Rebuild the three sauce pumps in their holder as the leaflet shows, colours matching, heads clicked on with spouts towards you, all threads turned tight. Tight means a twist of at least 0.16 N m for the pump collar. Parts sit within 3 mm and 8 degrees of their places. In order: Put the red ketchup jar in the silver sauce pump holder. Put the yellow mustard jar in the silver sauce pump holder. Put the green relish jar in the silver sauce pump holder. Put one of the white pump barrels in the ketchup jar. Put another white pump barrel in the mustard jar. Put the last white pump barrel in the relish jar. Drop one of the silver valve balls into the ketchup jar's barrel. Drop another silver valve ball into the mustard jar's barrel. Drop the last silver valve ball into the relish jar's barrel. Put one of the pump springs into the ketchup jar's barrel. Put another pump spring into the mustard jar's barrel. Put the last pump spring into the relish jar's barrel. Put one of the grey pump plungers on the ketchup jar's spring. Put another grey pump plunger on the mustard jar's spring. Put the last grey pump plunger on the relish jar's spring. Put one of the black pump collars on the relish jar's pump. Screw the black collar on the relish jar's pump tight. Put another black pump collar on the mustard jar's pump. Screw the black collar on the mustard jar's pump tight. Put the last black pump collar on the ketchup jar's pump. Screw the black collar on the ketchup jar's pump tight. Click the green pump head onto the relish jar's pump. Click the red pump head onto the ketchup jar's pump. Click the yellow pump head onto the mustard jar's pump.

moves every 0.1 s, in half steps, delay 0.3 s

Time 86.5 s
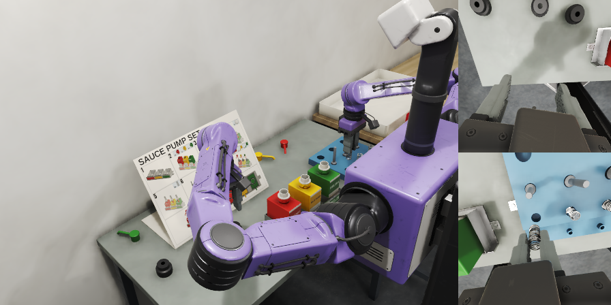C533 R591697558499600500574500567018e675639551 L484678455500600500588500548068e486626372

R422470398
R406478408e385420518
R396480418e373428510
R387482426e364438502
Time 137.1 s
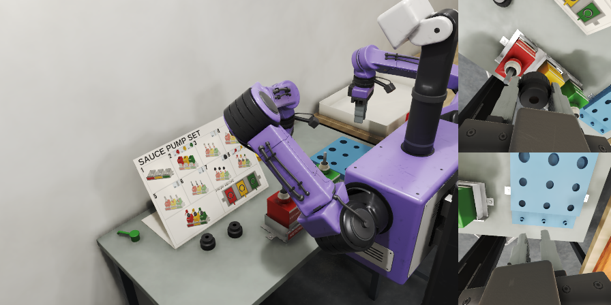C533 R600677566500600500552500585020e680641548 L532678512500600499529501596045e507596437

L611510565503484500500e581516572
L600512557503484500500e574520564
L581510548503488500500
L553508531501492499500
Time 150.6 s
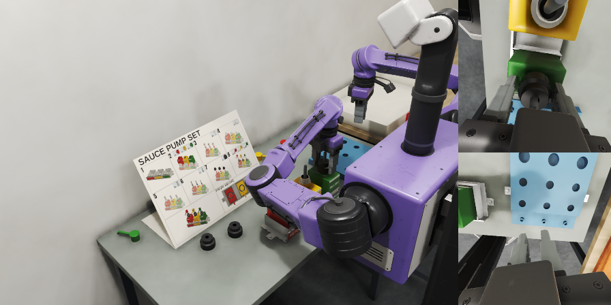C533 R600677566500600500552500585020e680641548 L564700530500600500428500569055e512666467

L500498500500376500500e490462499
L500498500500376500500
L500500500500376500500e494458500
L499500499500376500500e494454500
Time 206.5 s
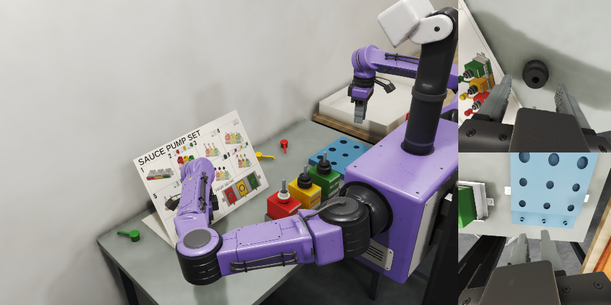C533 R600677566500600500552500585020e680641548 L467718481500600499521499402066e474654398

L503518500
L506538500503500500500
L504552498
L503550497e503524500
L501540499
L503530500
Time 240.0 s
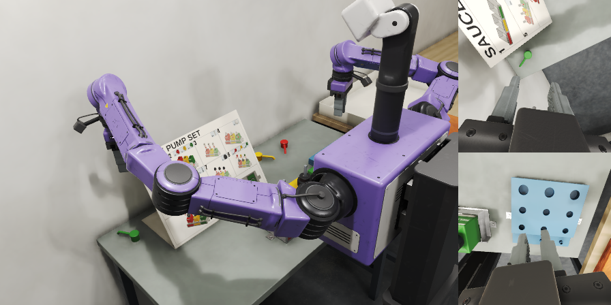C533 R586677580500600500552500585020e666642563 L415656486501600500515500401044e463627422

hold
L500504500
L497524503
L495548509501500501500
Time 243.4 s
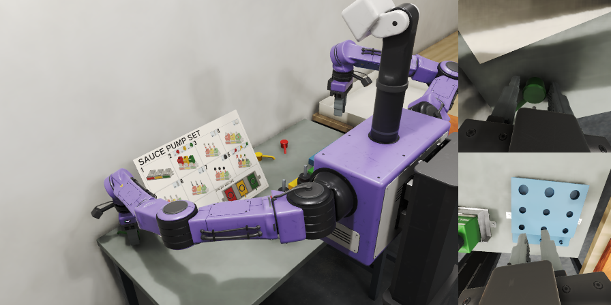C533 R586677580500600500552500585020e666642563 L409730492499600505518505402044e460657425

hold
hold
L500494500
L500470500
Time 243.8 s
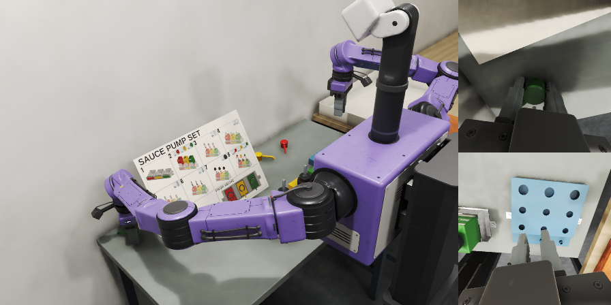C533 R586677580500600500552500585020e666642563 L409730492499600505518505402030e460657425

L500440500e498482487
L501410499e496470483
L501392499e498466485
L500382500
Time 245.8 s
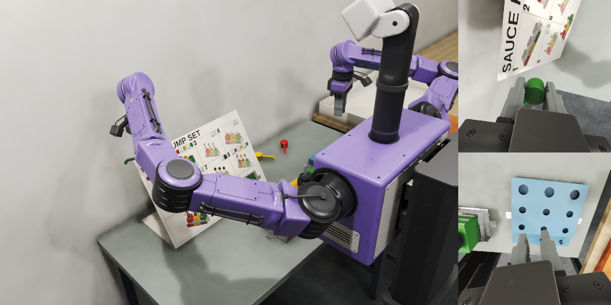C533 R586677580500600500552500585020e666642563 L433660498496600503574505433030e463625420

L616510529498448496500e512472513
L618510530500448497500e514468520
L618508530500446497500e517464523
L618508527500446497500
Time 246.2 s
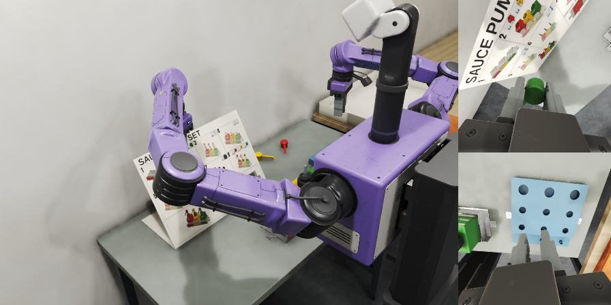C533 R586677580500600500552500585020e666642563 L454661502496600501592504461030e465620419

L618508527500446497500
L616508529501446499500
L616508529501446499500e532458542
L616508529503446497500e535460545
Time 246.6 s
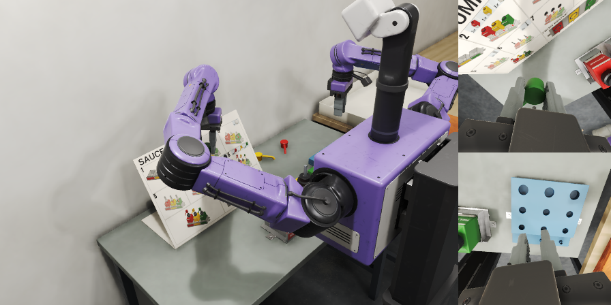C533 R586677580500600500552500585020e666642563 L474662508497600500600503493030e468614423

L616508529501448496500e540460549
L616506529501448496500e548456551
L616506529501446499500e554456554
L616506529501446499500e560458553
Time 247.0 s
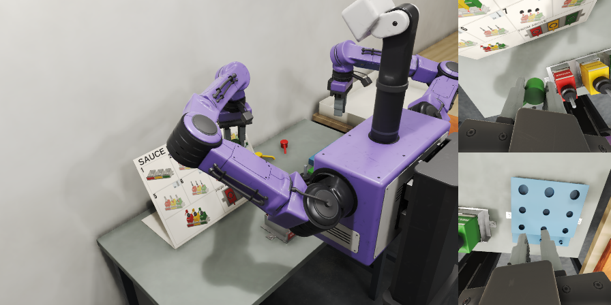C533 R586677580500600500552500585020e666642563 L497664513498600499595502530030e476604433

L616508529501446499500e565460553
L618506530503448497500e571462553
L618506530503448497500e577466552
L618506530503446497500e581470551
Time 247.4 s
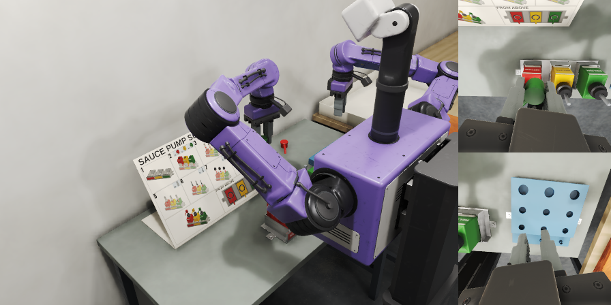C533 R586677580500600500552500585020e666642563 L515665518498600499582502557030e483598440

L616510529503446497500e588474549
L616514529501446499500e591480549
L616520529501450499500e592488547
L612532528501458499500e588498549
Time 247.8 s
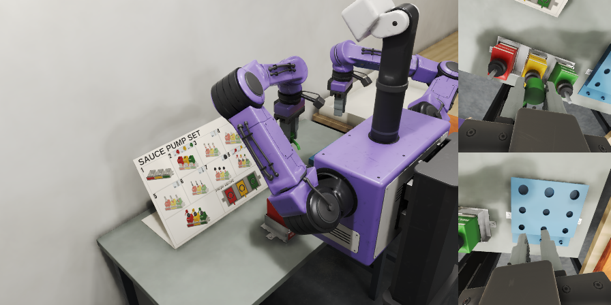C533 R586677580500600500552500585020e666642563 L536666523499600499559501580030e497591450

L602544527503470497500e578508548
L576554520503484497500e556514542
L547556513e534518533
L522540506501498499500e514512520
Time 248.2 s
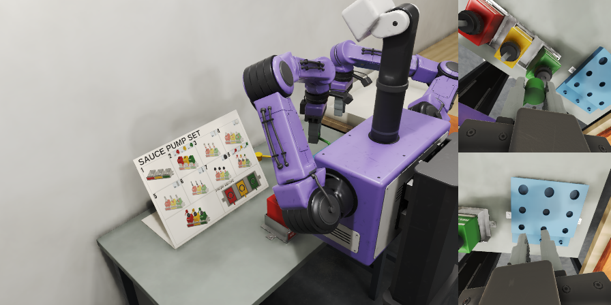C533 R586677580500600500552500585020e666642563 L558672528499600499532501595030e517589461

L509520502
hold
hold
hold
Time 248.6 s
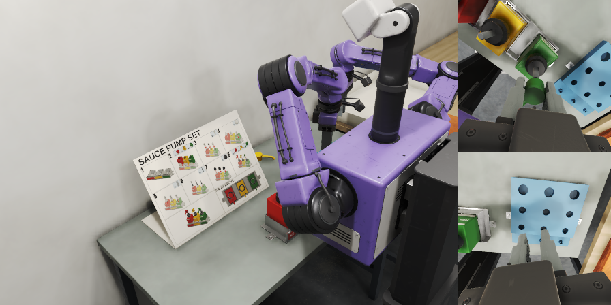C533 R586677580500600500552500585020e666642563 L564679530500600500528500596030e522591465

L496508502500502500500
L495518503
L495524503
L497524500
L500522500e495510509
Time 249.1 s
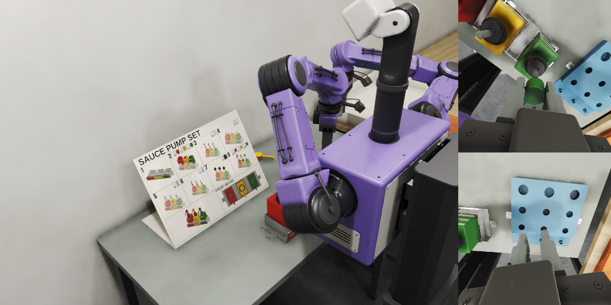C533 R586677580500600500552500585020e666642563 L564680530500600500529500596030e522592466

L499522499e488512511
L500522500e484514512
L499524499e485516514
L499530499e487518515
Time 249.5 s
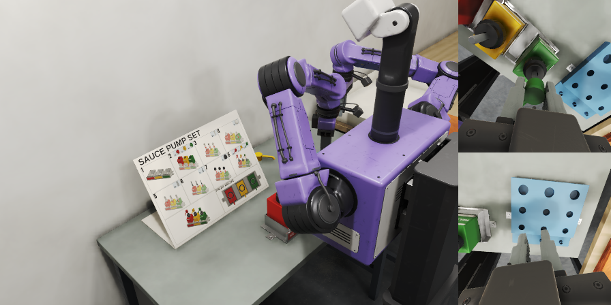C533 R586677580500600500552500585020e666642563 L564685530500600500529500596030e521594468

L499532499e488518513
Le492516512
L500526500
hold
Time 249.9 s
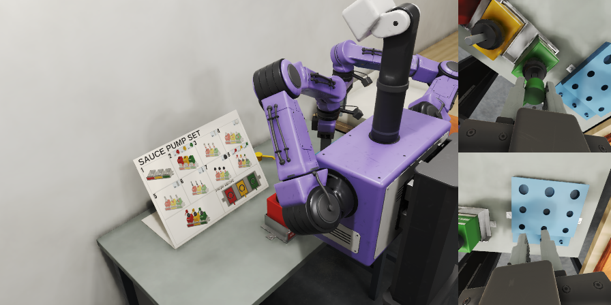C533 R586677580500600500552500585020e666642563 L564686530500600501529499596030e518596469

hold
hold
R481518518500512500504 L500512500
R462538533500526500511 L499502499499502499513
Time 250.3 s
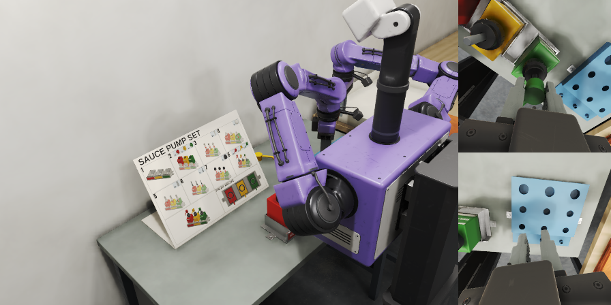C533 R586677580500600500552500585020e666642563 L564686530500600501529499596030e518596469

R439558550500540500500 L499500499
R427570558500550500508 L499490501500500500500
R421574561500554500500 L500466500
R420578563501556501507 L496442496500500500500
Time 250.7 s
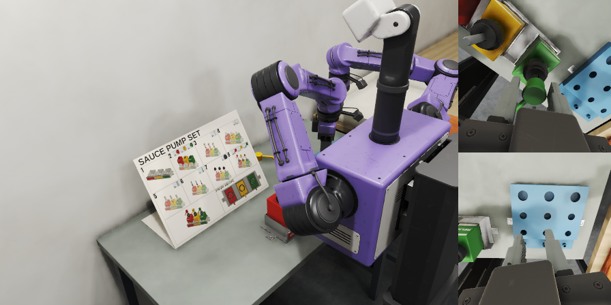C533 R581682585500600500563500578031e661639565 L564687530500600500530500595043e518596469

R419578564501556501500 L466430481500508500500e464476460
R417580566501556501504 L435438461500516500500e435476444
R416580564501556501500e397504528 L408458444500524500500e412482430
R414580563503556503500e394514523 L393478434500528500500e407492425
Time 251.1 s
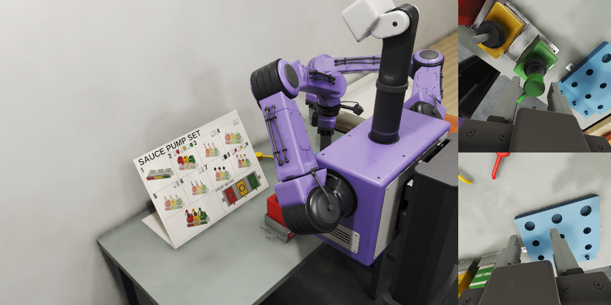C533 R567696596501600499585500553046e646633572 L563679529500600500531500595043e516593466

R416580561503558503500e391522517 L388494430500530500500e404502422
R421576561503556503500e389528511 L388502430499530501500e405512418
R434566553501546501500e404530505 L388506430499530501500e410520414
R448550540501536501500e425528500 L386510430499530501500e414528410
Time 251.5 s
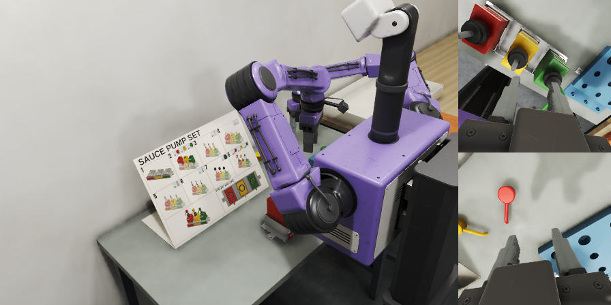C533 R552710607501600499598500521050e627634577 L545673519500600501545499589043e500591452

R469528523 L387508428499530501500e421536405
R486512509501510501500 L387508428499530501500e428542401
L390508428499532501500e436550397
L388508430499532501500e443556396
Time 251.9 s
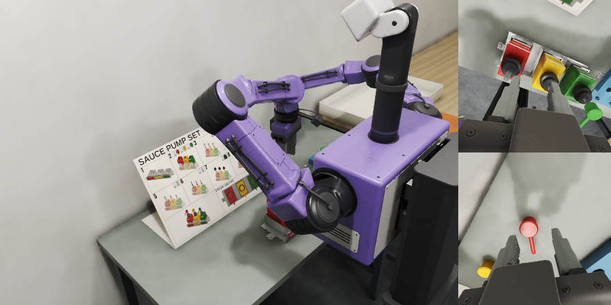C533 R543719614501600499600499498050e614638577 L528674508500600501559499581043e488594441

R500500500 L388510430497530500500e453562396
L386508430499530501500e463566394
L387510428499530501500e473570398
L391508432499530501500e480570405
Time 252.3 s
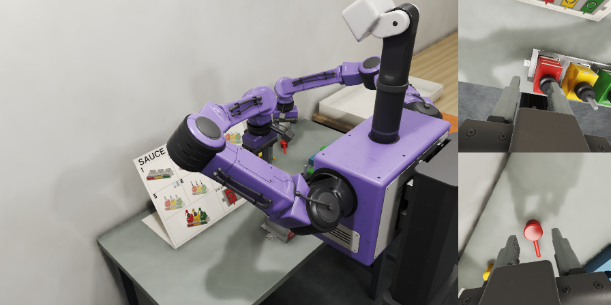C533 R542720615500600500600500496050e612639577 L505675494501600501575499566043e473605417

L409508443499526501500e490560424
L430506456497520503500e495546445
L459504474
L481502488
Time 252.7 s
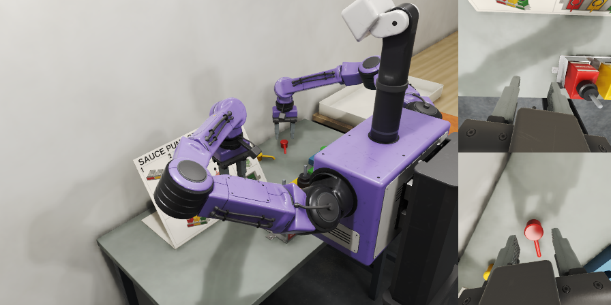C533 R541720615500600500600500496050e612639577 L486676483501600501585498552043e469618400

hold
hold
L500500500500500500500
R500502500
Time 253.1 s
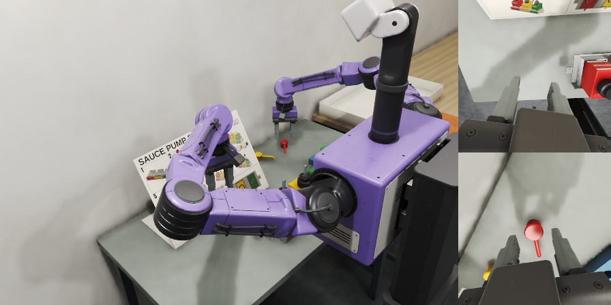C533 R542720615500600500600500496050e612639577 L481677479500600500588500548043e469621396

R500516500
R499532501
R499542501
R499542501
R500536500
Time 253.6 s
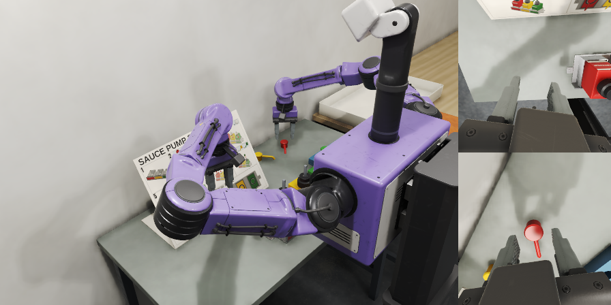C533 R542721615500600500600500496050e611640577 L481677479500600500588500548043e469621396

R500526500
hold
R500506500
R500502500
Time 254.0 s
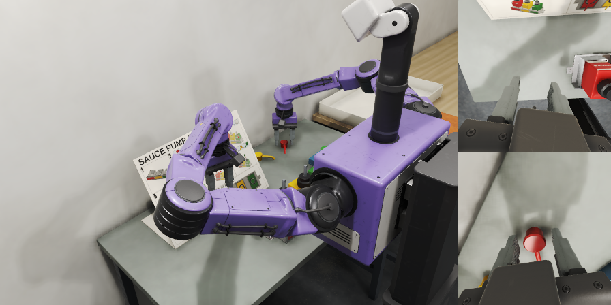C533 R541728615500600500600500496050e609643577 L481677479500600500588500548043e469621396

R500500500500500500470
R500500500
hold
hold
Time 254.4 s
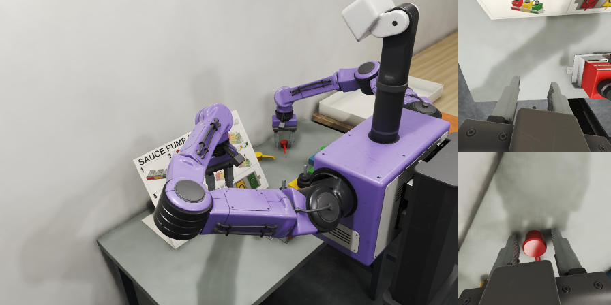C533 R541730615500600500600500496050e609643577 L481677479500600500588500548043e469621396

R501494499
R498470493500498500500
R495442482500496500500e518474500
R485424451500490500500
R474422421500482500500
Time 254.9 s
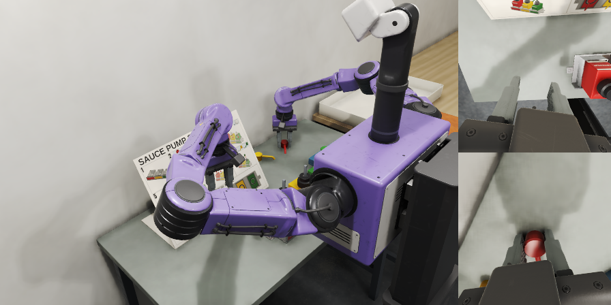C533 R541729615500600500600500496030e609642577 L481677479500600500588500548043e469621396

R469430394500478500500
R468440383500476500500e507456493
R468444377499476499500e502462491
R470446377499476499500e495466490
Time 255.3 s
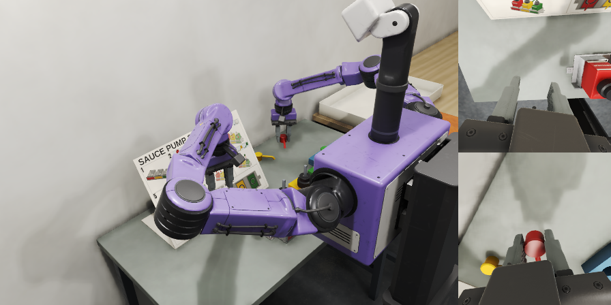C533 R539718608500600500600500501030e612637577 L481677480500600500588500548043e469621396

R475446375499476499500e489462488
R477448372499476499500e486460485
R480446372499476499500e482460484
R484446373499476499500e479460481
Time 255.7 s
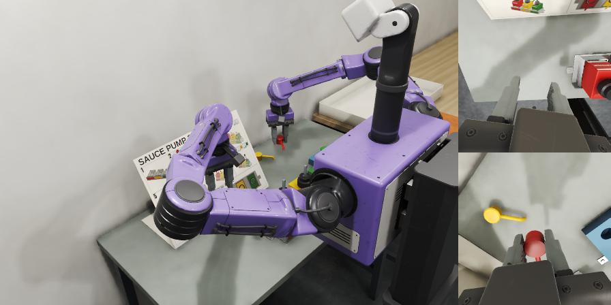C533 R533708587500600501599500516030e613629575 L481677479500600500588500548043e469621396

R487446373500476500500e478460480
R492448374499476499500e475458477
R494446371499476499500e472458475
R499446373499478499500e472458472
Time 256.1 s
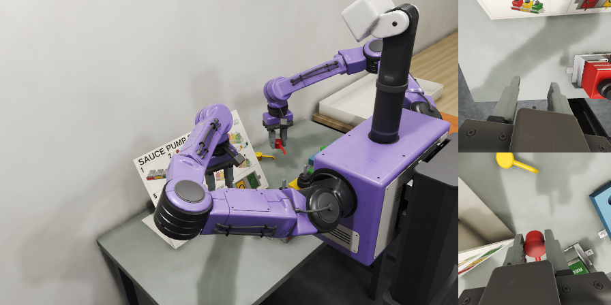C533 R529697562500600501595500532030e609620571 L481677479500600500588500548043e469621396

R500446371499478501500e470458468
R503448374497476500500e468458466
R504454372499476499500e462460461
R504462369499476499500e455464457
